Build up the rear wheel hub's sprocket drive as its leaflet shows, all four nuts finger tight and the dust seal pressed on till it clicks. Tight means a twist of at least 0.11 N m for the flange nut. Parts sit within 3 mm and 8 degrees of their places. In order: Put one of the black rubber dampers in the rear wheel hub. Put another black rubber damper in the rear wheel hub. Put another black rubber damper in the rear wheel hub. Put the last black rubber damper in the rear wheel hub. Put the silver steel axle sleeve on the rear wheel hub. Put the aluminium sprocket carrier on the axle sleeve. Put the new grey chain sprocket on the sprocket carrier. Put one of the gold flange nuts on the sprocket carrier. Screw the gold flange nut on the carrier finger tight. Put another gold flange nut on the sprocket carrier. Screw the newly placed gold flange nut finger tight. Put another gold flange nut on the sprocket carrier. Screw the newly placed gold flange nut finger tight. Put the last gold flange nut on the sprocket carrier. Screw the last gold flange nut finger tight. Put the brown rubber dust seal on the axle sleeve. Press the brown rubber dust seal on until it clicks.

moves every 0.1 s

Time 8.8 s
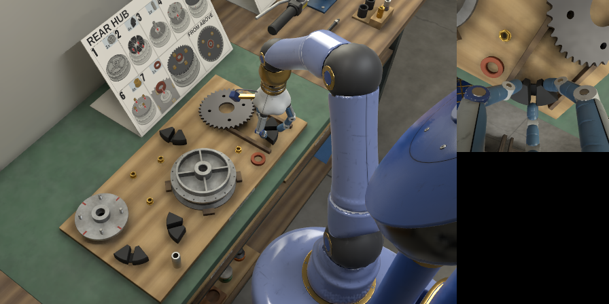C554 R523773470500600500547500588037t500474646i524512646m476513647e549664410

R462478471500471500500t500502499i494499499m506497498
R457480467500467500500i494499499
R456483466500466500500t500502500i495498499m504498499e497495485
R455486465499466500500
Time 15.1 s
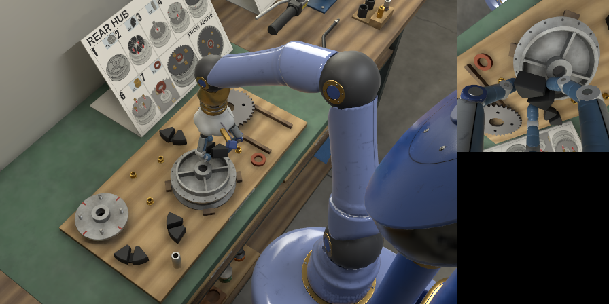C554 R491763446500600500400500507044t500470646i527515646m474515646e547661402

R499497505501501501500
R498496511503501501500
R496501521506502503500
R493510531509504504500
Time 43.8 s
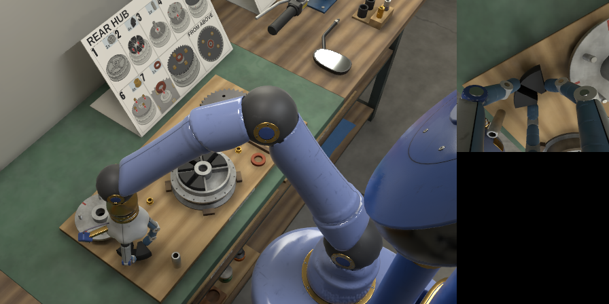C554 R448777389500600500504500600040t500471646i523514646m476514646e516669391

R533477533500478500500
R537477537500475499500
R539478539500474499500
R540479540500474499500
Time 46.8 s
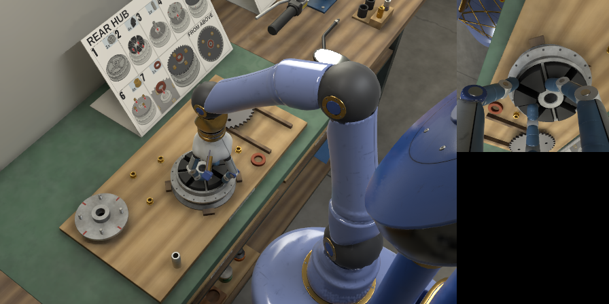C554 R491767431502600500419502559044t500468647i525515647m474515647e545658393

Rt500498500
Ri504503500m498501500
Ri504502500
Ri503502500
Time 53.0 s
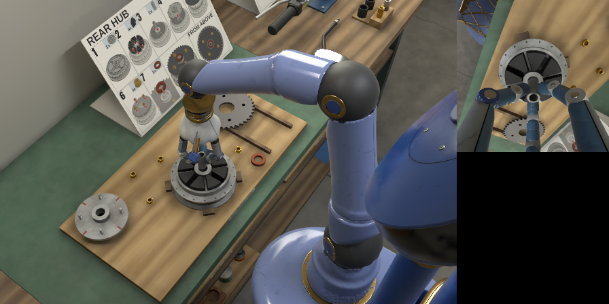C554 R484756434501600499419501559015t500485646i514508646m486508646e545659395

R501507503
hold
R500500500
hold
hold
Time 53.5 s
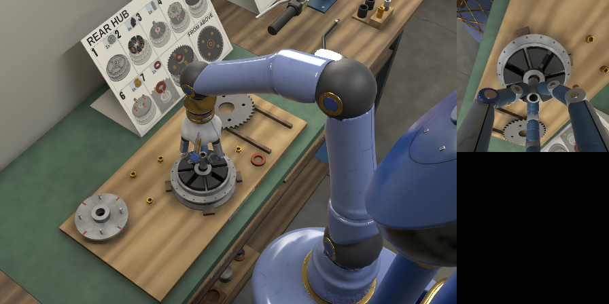C554 R484759436501600499419501559015t500485646i514508646m486508646e544659396

R500503499
R499506499499500501500
R499508499
R500508500
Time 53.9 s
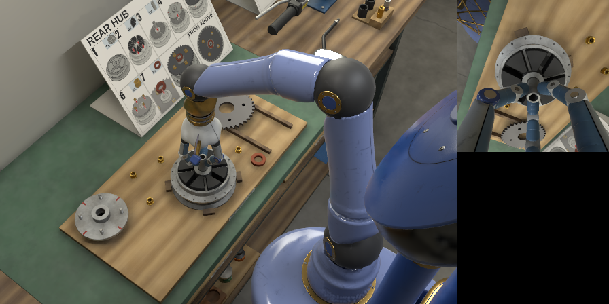C554 R484761436500600499419501559015t500485646i514508646m486508646e544660397

R500507500
R500506500
hold
R501501500
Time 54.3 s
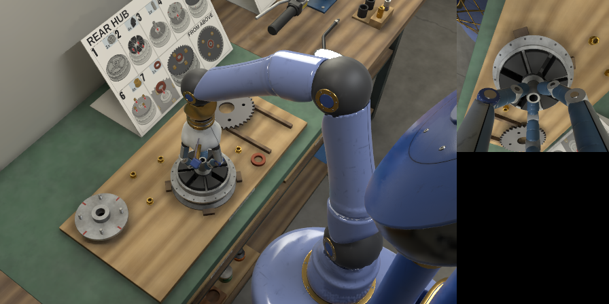C554 R484764436500600499419501559015t500485646i514508646m486508646e543660398

hold
R500500500
Rt500504499i493496497m506497498
R500501500t500501499i498499499m502499499
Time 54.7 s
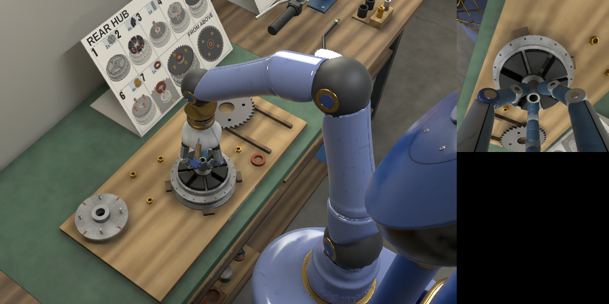C554 R484764436500600499419501559017t500485646i515508647m485509646e543660398

Rt500499500i501500500m499500500
Rt500499500i501501500m499501500
R500500500t500498500i502501500m498501500
R500499500t500497500i502501500m498501500
R500498500t500494500i505503500m495503500
R500497500t500489500i509506500m490505500
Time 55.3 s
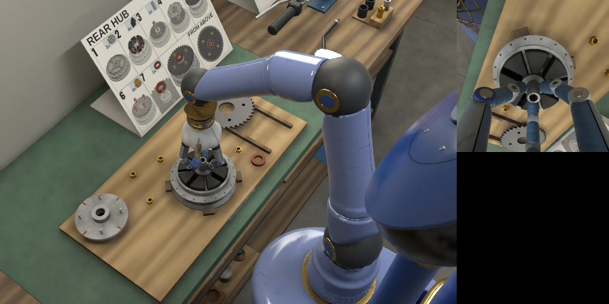C554 R484764436500600499419501559026t500480646i518510647m482511646e543660398

R500496500t500484500i513508500m486508500
R500491500m490506500
R497485498
R481484491m498501500
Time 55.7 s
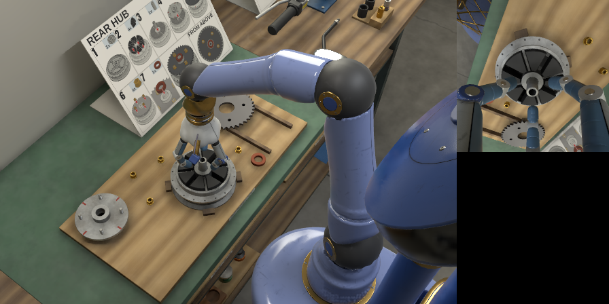C554 R483759435500600499419501559053t500465646i530517647m470517646e544659396

R463488483
R452496478500499500500e479510514
R448502475e472514517
R447506475
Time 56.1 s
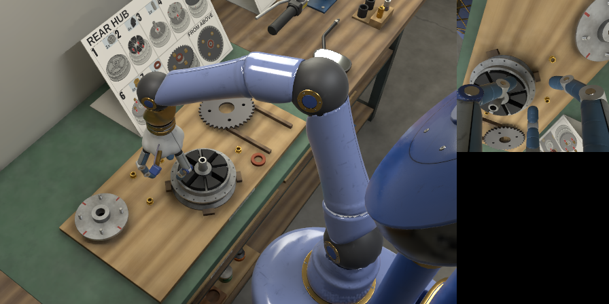C554 R465757427501600499419501558054t500465646i530517647m470517646e535663401

R446508474
R446509474
R447511475501499501500
R450512477
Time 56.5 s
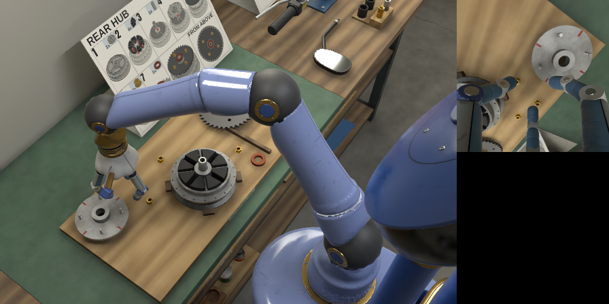C554 R438762414501600499418501558054t500465646i530517647m470517646e517673404

R455512479
R467511485
R481509492
R492504496
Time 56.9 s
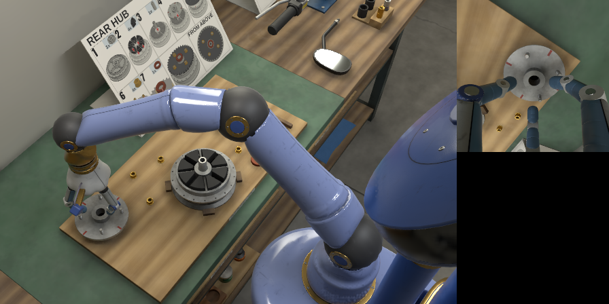C554 R426766409501600500418501557054t500465646i530518647m470517646e504682403

hold
hold
R500500501500500500500
hold
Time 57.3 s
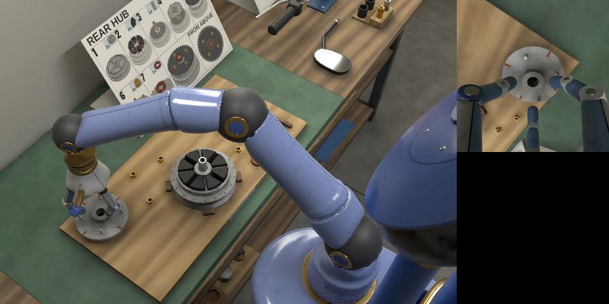C554 R425767408501600500418501557054t500465646i530518647m470517646e504683402

hold
R501507500
R501514500
R500516501
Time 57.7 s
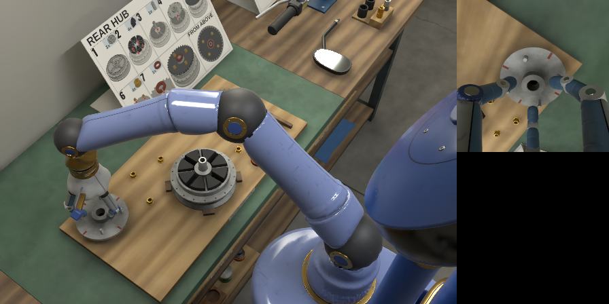C554 R426770408501600500418501557054t500465646i530518647m470517646e503683403

R500516501
R500515500
R500514500
R500508500
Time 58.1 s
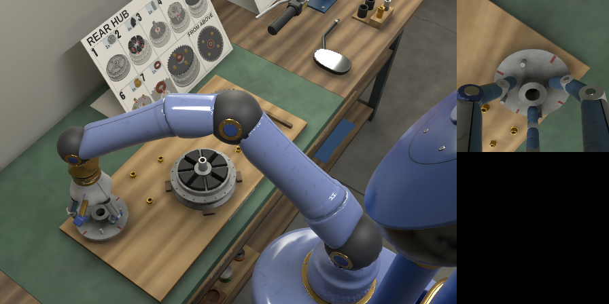C554 R426777409501600500418501557054t500465646i530517647m470517646e501686404

hold
hold
Rt500504500i496497500m504498500
hold
Rt500504500i496497500m504498500
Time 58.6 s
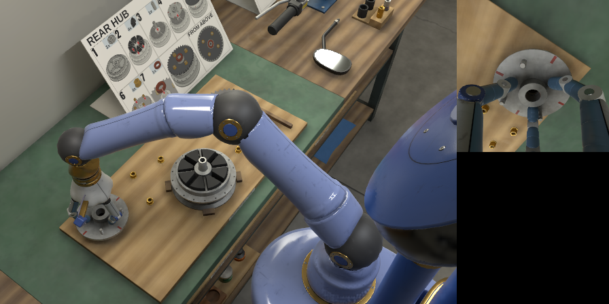C554 R426777409501600500418501557048t500468646i528516647m472516646e501686404

Rt500504500i495498500m504498500
Rt500504500i495498500m504498500
Rt500504500i495498500m504498500
Rt500504500i496497500m504497500
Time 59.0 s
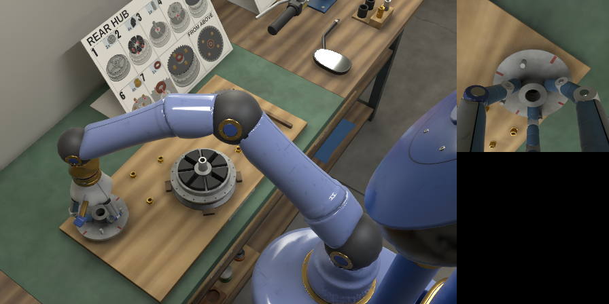C554 R425777409500600500418500557039t500473647i523514647m476514647e501686404

Rt500502499i496497498m504497498
Rt500508497i488493495m511493495
Rt500514494i482489490m518490491
R503496501t500515494i481489490m518489491
R506489502
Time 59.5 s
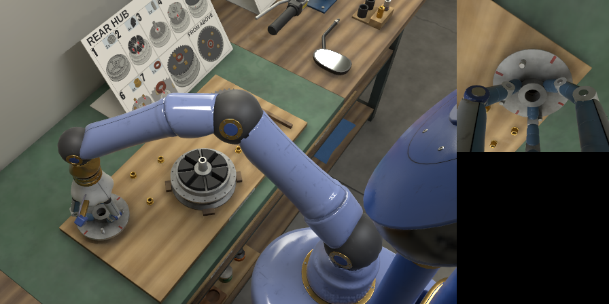C554 R426776409501600500418501557036t500473646i522513646m478513646e502685404

R515478507i482490491e517485504
R529467514
R540461519
R545460521
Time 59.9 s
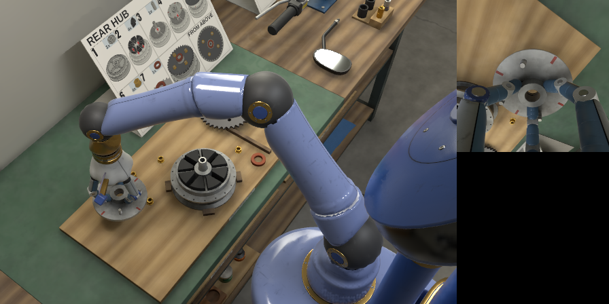C554 R440762415500600500418500557036t500473646i522513646m477513646e514675405

R546462522500500499500
R548463523
R550465523
R551468523
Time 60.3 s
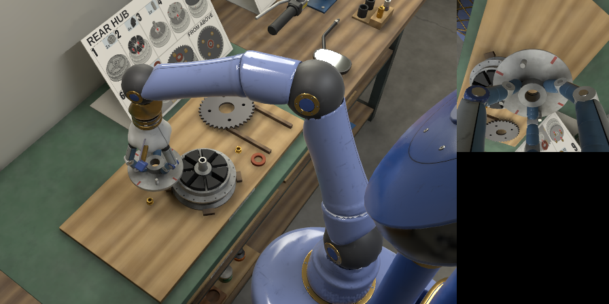C554 R461747425500600500418500558036t500473646i522513646m477513646e533663399

R551473524
R553480526
R546499522
R531525514500501499500
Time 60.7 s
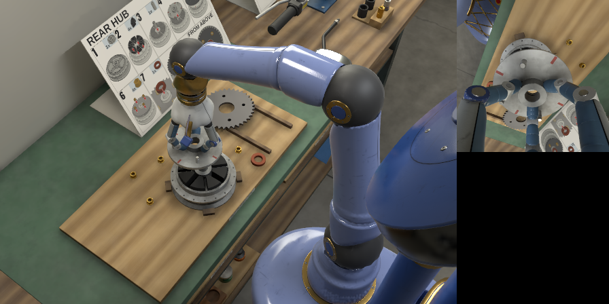C554 R480742434499600500418500558036t500473646i522513646m477513646e546657391

R515536507i483489492m518491492
R505530503
R501516500
R500505500
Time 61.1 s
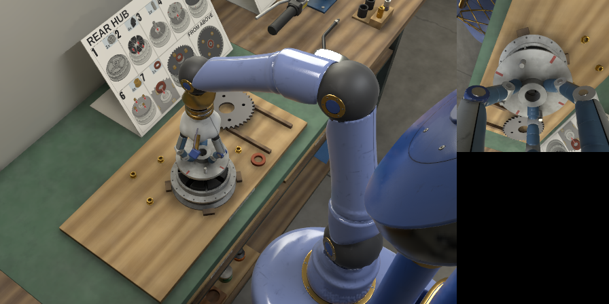C554 R484755436500600500419501558036t500473646i522512646m478513646e545658394

R501500500
hold
hold
R500503500
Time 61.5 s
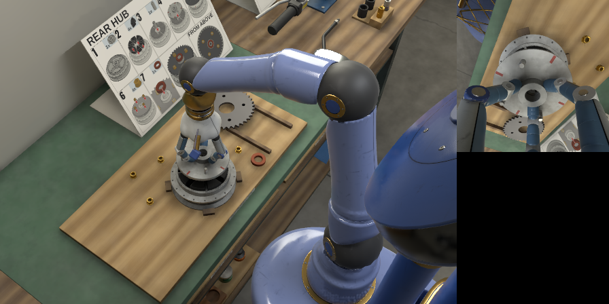C554 R484756436500600500419501558036t500473646i522512646m478513646e545658394

R500508500500501499500
R500510500
R500510500
R500510499
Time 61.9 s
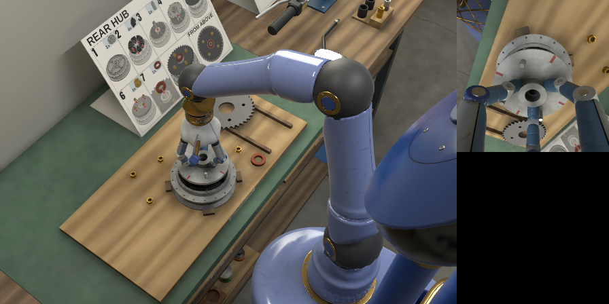C554 R484761436502600500419501559036t500473646i523512646m478513646e543659396

R500510499
R500509500
R500508500
R500504500
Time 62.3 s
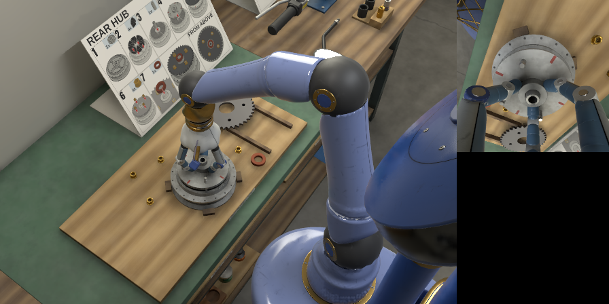C554 R484765436502600500419501559036t500474646i522512646m478513646e542660398

hold
Rm517489491
hold
R501500500t500511496i486492494m513492494
R501501500t500504499i495497499m505497499
Rt500499500i501500500m500501500
Rt500499500i501501500m499501500
R500500500t500498500i502501500m499501500
Rt500498500i502501500m498501500
R500499500t500494500i506503500m494503500
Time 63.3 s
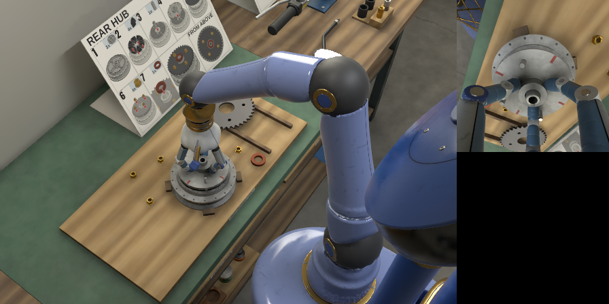C554 R484765436501600500419501559041t500471646i525514646m476515646e542660398

R500498500t500489500i512507500m489505500
R500496500t500484500i515509500m486508500
R500491500t500482500i516509500m484509500
R501486503t500482500i515509500m483509500
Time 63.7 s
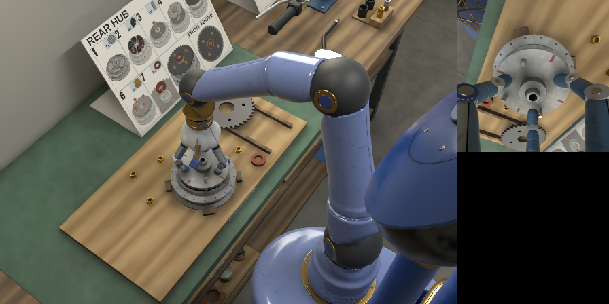C554 R484763436501600500419501559073t500455646i539522646m463522647e543660397

R504485518499500499500t500482500i516509500m483510500
R508488536t500482500i516510500m483510500e502506519
R511496548498500498500t500484500i516509500m484509500
R512503553t500488500
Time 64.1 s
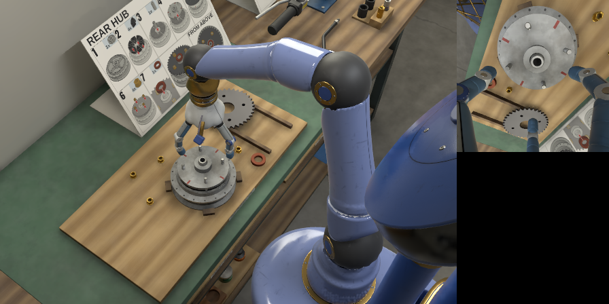C554 R487758450503600498419504559118t500432647i558533647m442534647e543662404

R512508555499500498500
R513509555499499498500
R513511555500499498500t500501500
R512512554500500498500t500501500
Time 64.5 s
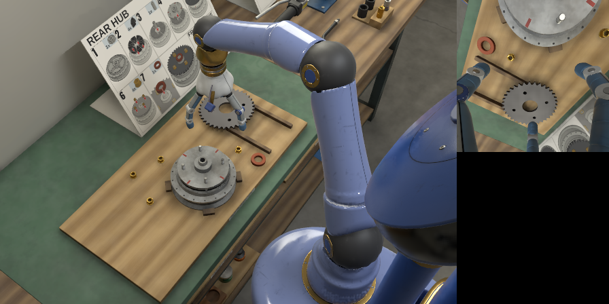C554 R493762474506600495419508558131t500426647i564536647m437536647e541672420

R511513551500500498500
R510514545500500498500
R507512531
R504509518
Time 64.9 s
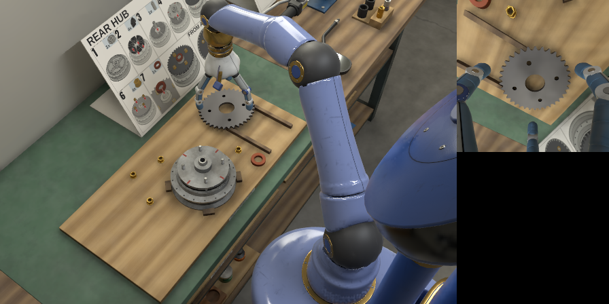C554 R498768493509599493419511558130t500427647i564536647m437536647e538684433

R501504508501500500500
hold
R500500500
hold
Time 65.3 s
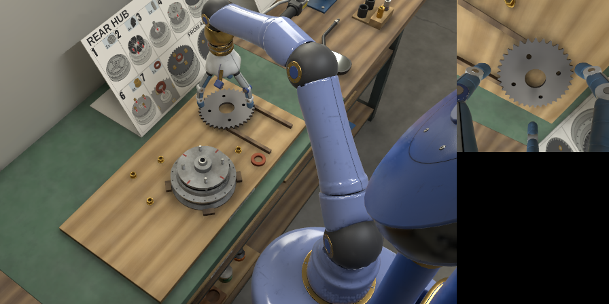C554 R498769495509599494419511558130t500427647i564536647m437536647e538686434

R500501500
R499506500
R499513500
R500516500
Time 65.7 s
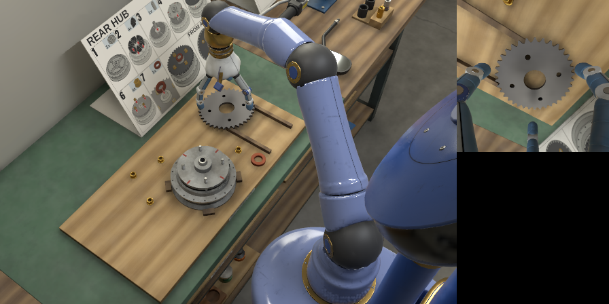C554 R498772495509599494419511558130t500427647i564536647m437536647e537686435

R500516500
R500514500
R500512499e502505504
R500510500e502505504
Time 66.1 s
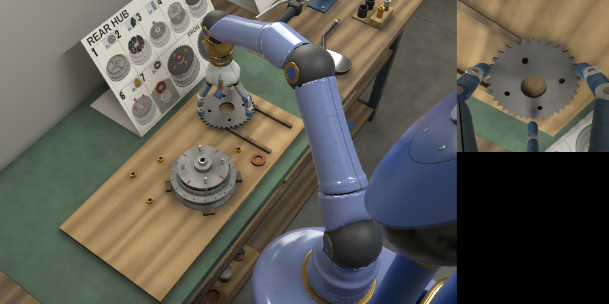C554 R498779495509599494419511558130t500427647i564536647m437536647e537689436

R501509500
R500505500
hold
R500502500
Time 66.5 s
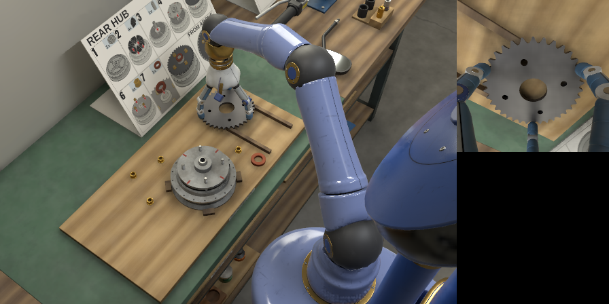C554 R498781495509599494419511558130t500427646i563536646m437536647e537690437

Ri500501500
Rt500503500i498499500m502499500
Rt500505500i496498500m504498500
hold
Rt500505500i495497500m505498500
Ri495497500m505497500
Ri498499500m501500500
Rt500506502i489494502m510494502
Rt500520503i471484502m528484502
Rt500534500i454474496m546474496
Rt500539498i449471493m551471493
